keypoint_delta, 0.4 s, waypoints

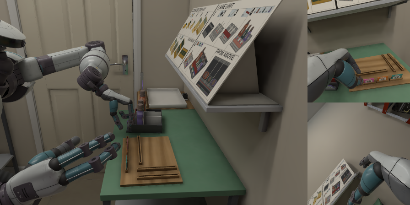R -137 258 422, 57 -17 80, 72 -35 -59, 119, tips 21 -14 152, 30 130 154, 6 130 155. L -119 438 866, 17 92 -35, -96 7 -29, 4, tips 21 -40 154, 24 -75 155, 9 -54 92. Camera 548, 1 36 93, 100 -2 0

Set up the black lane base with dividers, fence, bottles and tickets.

R500499500500499499500499499t500500500 L520511361506497499496498498t500500500i500500500m500500500
